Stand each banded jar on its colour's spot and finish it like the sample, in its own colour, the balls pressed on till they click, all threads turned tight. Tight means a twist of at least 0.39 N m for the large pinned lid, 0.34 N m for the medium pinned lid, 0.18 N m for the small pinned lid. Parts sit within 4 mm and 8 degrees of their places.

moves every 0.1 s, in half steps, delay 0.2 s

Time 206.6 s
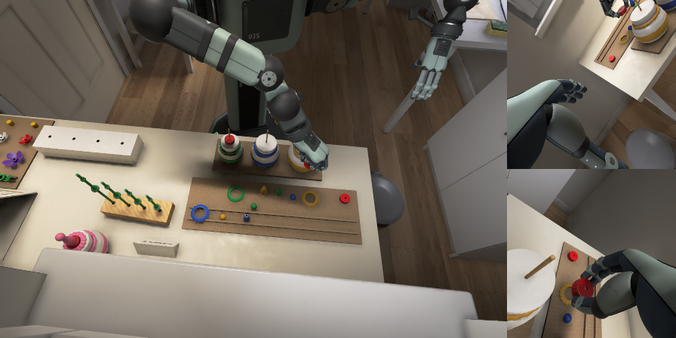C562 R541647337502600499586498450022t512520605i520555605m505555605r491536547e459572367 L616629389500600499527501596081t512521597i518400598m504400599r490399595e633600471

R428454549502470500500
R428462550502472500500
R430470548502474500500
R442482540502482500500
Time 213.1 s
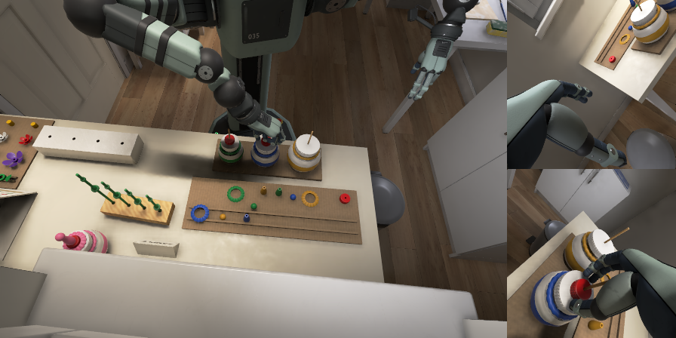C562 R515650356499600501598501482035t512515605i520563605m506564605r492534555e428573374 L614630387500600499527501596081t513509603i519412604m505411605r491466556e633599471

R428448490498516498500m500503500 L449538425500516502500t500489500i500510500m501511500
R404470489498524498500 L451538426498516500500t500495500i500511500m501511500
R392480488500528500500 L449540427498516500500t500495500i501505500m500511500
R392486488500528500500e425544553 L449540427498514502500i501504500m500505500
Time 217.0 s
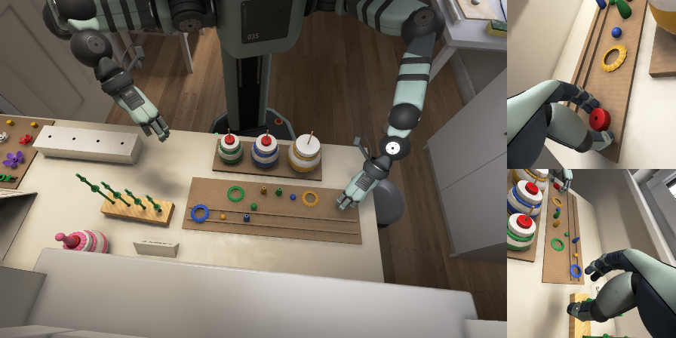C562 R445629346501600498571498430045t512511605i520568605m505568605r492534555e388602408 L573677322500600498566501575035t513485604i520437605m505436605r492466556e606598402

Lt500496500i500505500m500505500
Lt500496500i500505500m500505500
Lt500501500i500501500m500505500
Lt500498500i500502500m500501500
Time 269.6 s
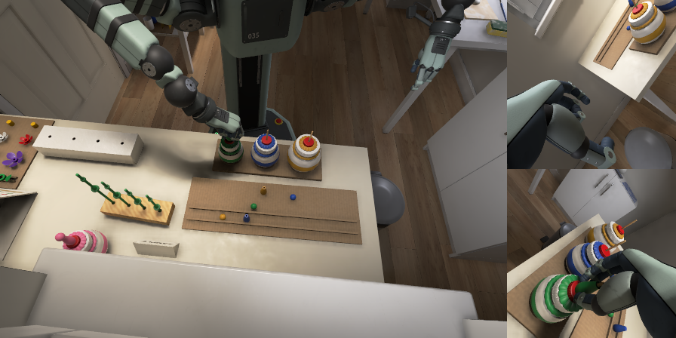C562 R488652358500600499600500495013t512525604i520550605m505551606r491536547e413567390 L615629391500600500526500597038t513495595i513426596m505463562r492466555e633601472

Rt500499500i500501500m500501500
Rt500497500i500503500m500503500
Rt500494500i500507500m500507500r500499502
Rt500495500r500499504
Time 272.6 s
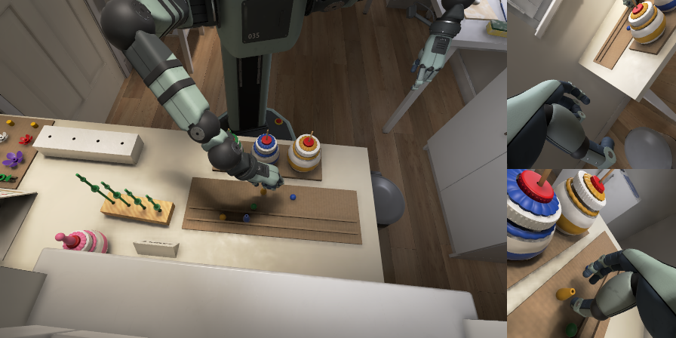C562 R514664327500600499600500503032t513517604i520562605m505562605r491534555e445577366 L615629391500600500526500597038t513495595i513426596m505463562r492466555e633601472

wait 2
R498520502500502498500
R498542502
R496548499e503538484
R498544502
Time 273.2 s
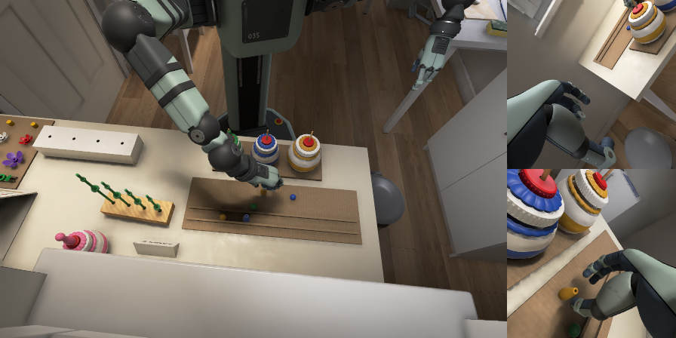C562 R513667327501600499600499502032t513517604i520562605m505562605r491534555e445578365 L615629391500600500526500597038t513495595i513426596m505463562r492466555e633601472

R498534502
R498522502
R498510502
hold
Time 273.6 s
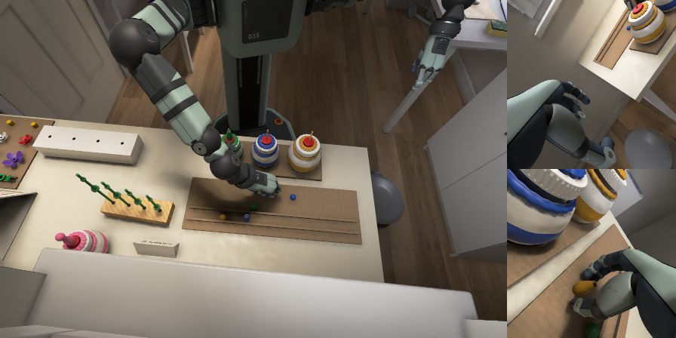C562 R513676327501600499600499502032t513517604i520562605m505562605r491534555e446585363 L615629391500600500526500597038t513495595i513426596m505463562r492466555e633601472

hold
Rt500502500i500498500m500499500
Rt500505500i500495500m500496500
Ri500495500
Rt500504500i500495500m500496500
Rt500504500i500495500m500496500
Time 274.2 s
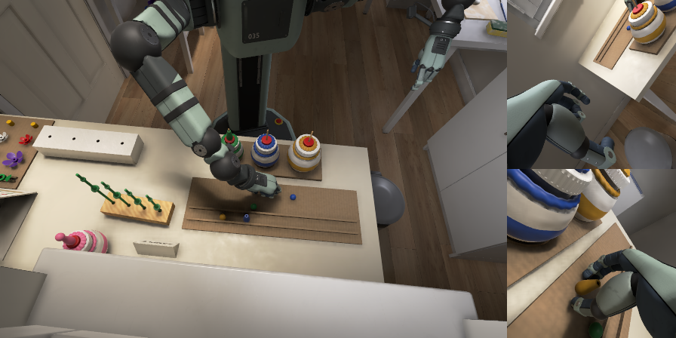C562 R513677327501600499600499502029t513519604i520560605m505561605r491534555e446586362 L615629391500600500526500597038t513495595i513426596m505463562r492466555e633601472

Rt500504500i500495500m500496500
Ri500495500m500496500
Rt500503500i500494500m500496500
Rt500499500i500499500m500496501
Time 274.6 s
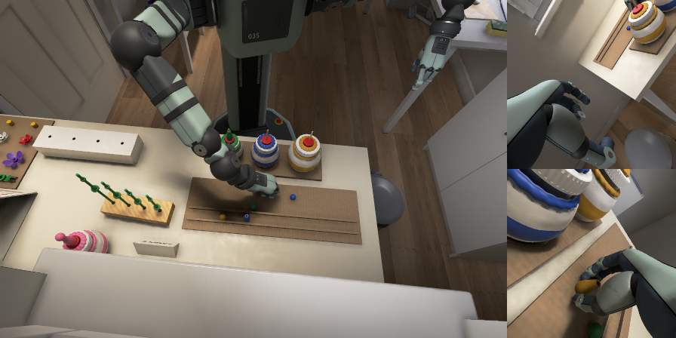C562 R513677327501600499600499502018t513524604i520553605m505556605r491534555e446586362 L615629391500600500526500597038t513495595i513426596m505463562r492466555e633601472

Rm500496500
Rm500495500
Rm500495500
Rt500502500i499498500m501500500
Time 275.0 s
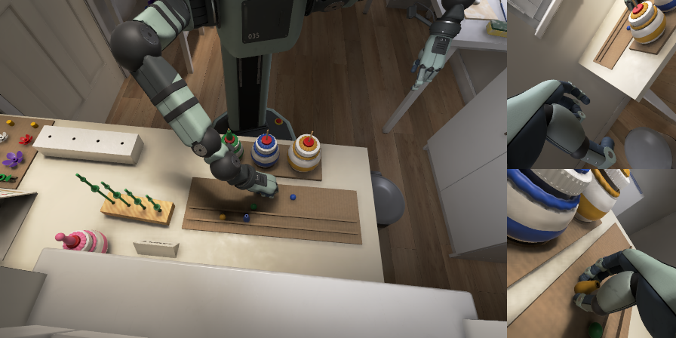C562 R513677327501600499600499502015t512524605i520552606m505551605r491534555e446586362 L615629391500600500526500597038t513495595i513426596m505463562r492466555e633601472

Rt500507499i499496499m500499499r500500499
Rm500500499r500500497
Rm500498499
Rt501507498
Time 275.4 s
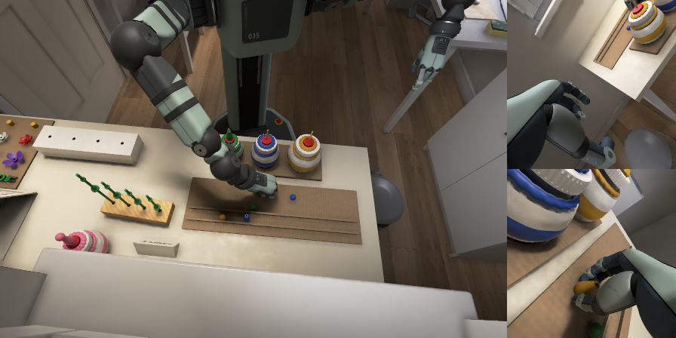C562 R513677327501600499600499502013t513524605i520551606m505549605r491534555e446586362 L615629391500600500526500597038t513495595i513426596m505463562r492466555e633601472

Ri499495498m500497498r500500498
Rt501508498r500500498
R500496502t501509498i499494498m500495498r500500498
R505474507m500496499r500500498
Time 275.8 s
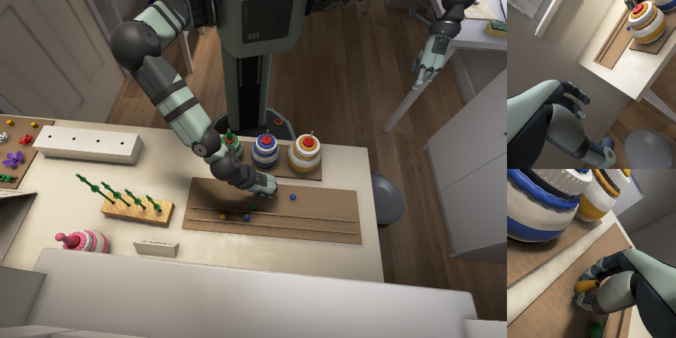C562 R513677327501600499600499502012t512525604i520551606m505549605r491534552e446586362 L615629391500600500526500597038t513495595i513426596m505463562r492466555e633601472

R510450512500498500500r500500498
R522432521500494500500r500501498
R534424532500492500500t502510497r500501498
R539420535500490500500
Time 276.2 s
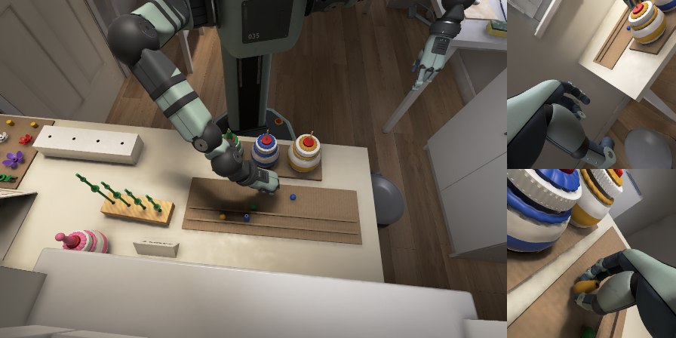C562 R515671328501600499600499502011t512525605i520550605m506548605r491534550e446582364 L615629391500600500526500597038t513495595i513426596m505463562r492466555e633601472

R541420538500490500500t502511497i499494498r500501499
R541424538500490500500i499493498m499496498r500501499
R540424540500488498500
R542426540500490498500t501511497r500501499e515472518
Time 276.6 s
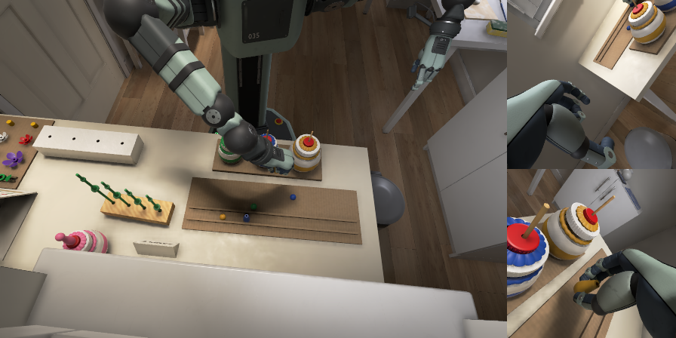C562 R523654335501600499600499509011t513525604i520551605m506548605r491535548e449571368 L615629391500600500526500597038t513495595i513426596m505463562r492466555e633601472

R546428541500490500500
R549438546502490500500m500496498
R551448548500490500500
R542472540500494500500t501512497
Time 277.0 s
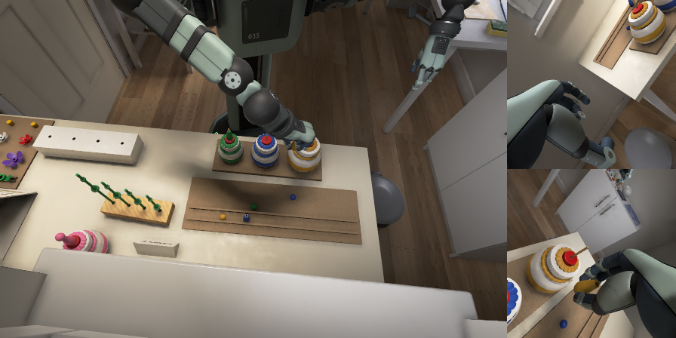C562 R533638344501600499598499517011t513526604i520550606m505548605r491536547e452563373 L615629391500600500526500597038t513495595i513426596m505463562r492466555e633601472

R532492532
R516500518500498498500
hold
hold
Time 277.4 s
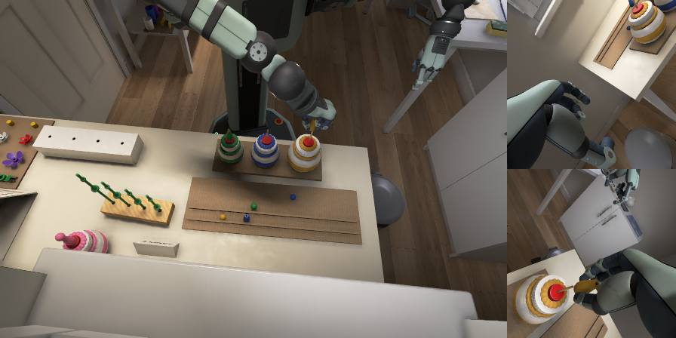C562 R543631353501600499598499522011t512526604i520550606m505548605r491536547e458559376 L615629391500600500526500597038t513495595i513426596m505463562r492466555e633601472

hold
R500510500503500505500
R500520498507500508500
R500520498
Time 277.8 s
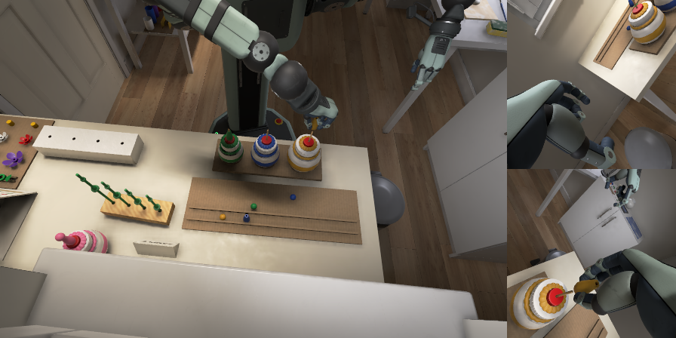C562 R544631354502600499597499523011t512526605i520551606m505548605r491536547e458560376 L615629391500600500526500597038t513495595i513426596m505463562r492466555e633601472

R498514500502500502500
R496510501
R495508503
hold
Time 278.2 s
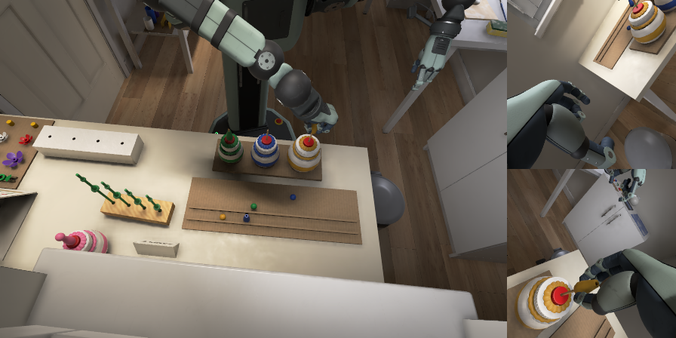C562 R544636353498600503597502523011t512526605i520551606m505548605r491536547e461562374 L615629391500600500526500597038t513495595i513426596m505463562r492466555e633601472

hold
hold
R498514502
R498530502
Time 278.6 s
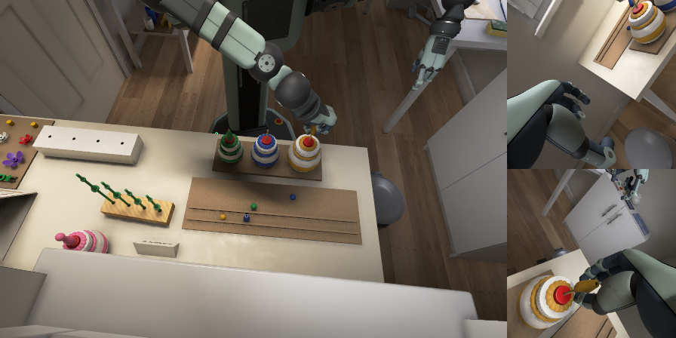C562 R544637353497600503597502523011t512526605i520551606m505548605r491536547e462562374 L615629391500600500526500597038t513495595i513426596m505463562r492466555e633601472

R498536502
R498534502
R498528502
R498518502t502509497i499494498m500497499
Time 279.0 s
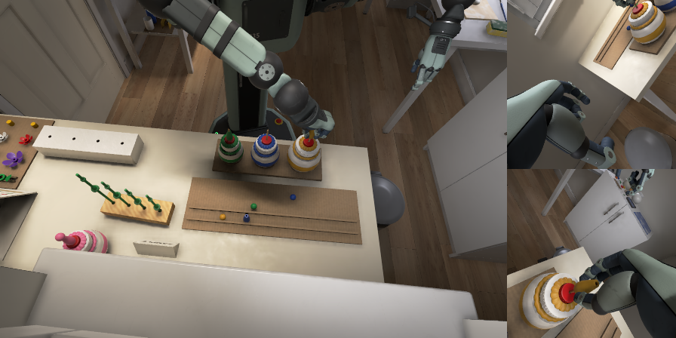C562 R544642353497600503597502523011t512526605i520551606m505548605r491536547e463564372 L615629391500600500526500597038t513495595i513426596m505463562r492466555e633601472

R498508502t501503500i500498500m500499500
Rt500499500i500501500m500501500
hold
Ri500501500m500501500
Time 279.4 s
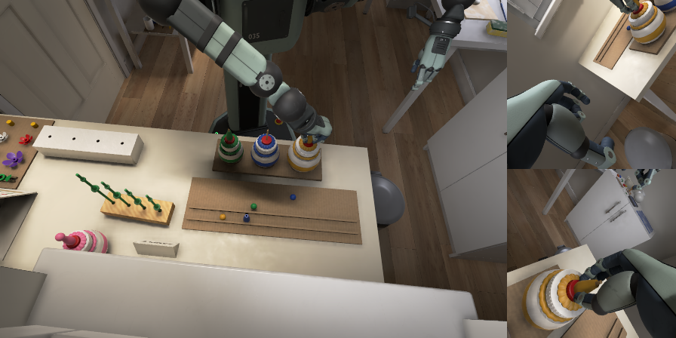C562 R544647353497600503597502523011t513525605i520551606m505548605r491536547e464566371 L615629391500600500526500597038t513495595i513426596m505463562r492466555e633601472

Rt500499500i500501500m500501500
Rt500497500i500503500m500503500
Rt500494500i500506500m500507500r500499502
Rt500496500m500507500r500498505
Rt500499499r500498506
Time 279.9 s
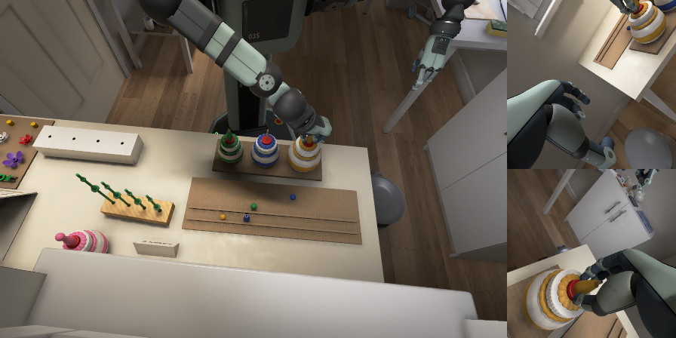C562 R544647353497600503597502523017t512522605i520554606m505551605r491536547e464566371 L615629391500600500526500597038t513495595i513426596m505463562r492466555e633601472

Ri500501499r500498505
Rt500501500r500499504
Rt500501500
Rr500500502
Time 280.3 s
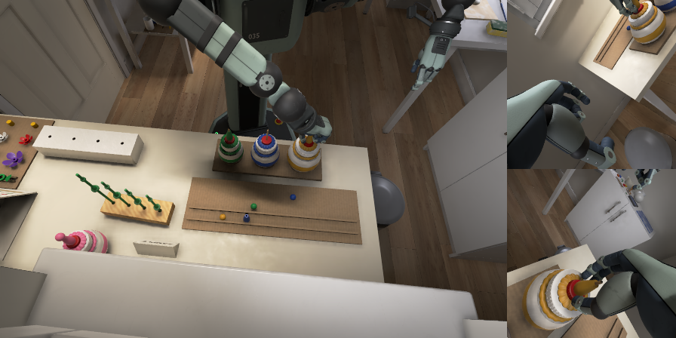C562 R544647353497600503597502523024t512520604i520558605m505557605r491534553e464566371 L615629391500600500526500597038t513495595i513426596m505463562r492466555e633601472

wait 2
R498468502
R494438499t500497500i500502500m500503500
R478434481498502500500t500496500i500504500m500504500
R460452460498504500500
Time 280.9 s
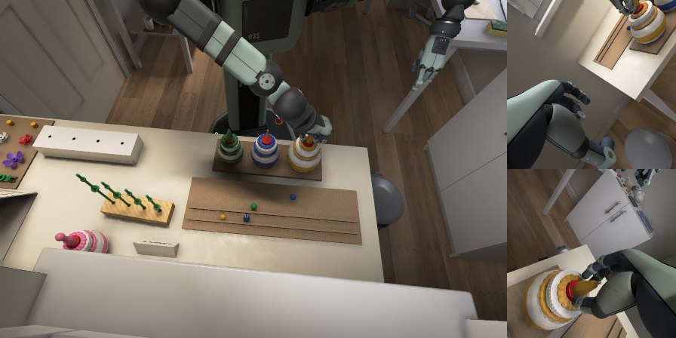C562 R544644353497600503597502523024t512521604i520558605m505557605r491534555e463565372 L615629391500600500526500597038t513495595i513426596m505463562r492466555e633601472

R445488443498504498500e465512490
R435522432498504498500
R434540430500506498500
R435544432498506500500
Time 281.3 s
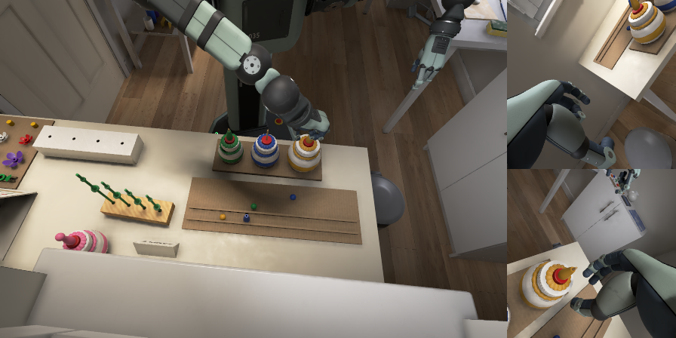C562 R537635345498600501598501521031t512517604i520562605m505561605r491534555e456562373 L615629391500600499526501597038t513495595i513426596m505463562r492466555e633601472

R435546434498506500500
R437548435498506500500
R437550435497506497500
R436550437498506498500
